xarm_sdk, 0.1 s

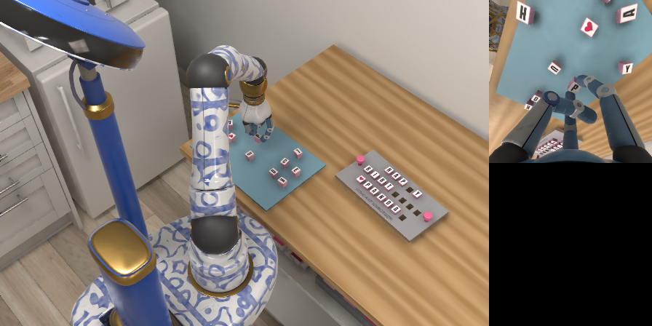R 434 286 80, 0 0 -100, 99 12 0, 29, tips 0 29 102, 16 10 151, -17 10 152. Base. Camera -415 -717 1513, 40 50 -76, 75 -66 -5
arm.set_servo_cartesian([434.5, 286.3, 79.6, 180.0, 0.0, 96.8])
arm.set_gripper_position(176)
arm.move_thumb(0.0, 28.8, 102.1)
arm.move_index(16.5, 10.4, 151.3)
arm.move_middle(-17.3, 9.5, 151.7)
base.move(0.0, 0.0, 0.0)

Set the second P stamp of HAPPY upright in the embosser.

arm.set_servo_cartesian([458.3, 240.2, 83.4, 180.5, -0.5, 85.3])
arm.set_gripper_position(86)
arm.move_thumb(0.0, 28.2, 101.5)
arm.move_index(7.8, 9.5, 148.7)
arm.move_middle(-8.4, 8.5, 149.1)
base.move(0.1, 0.0, 0.0)
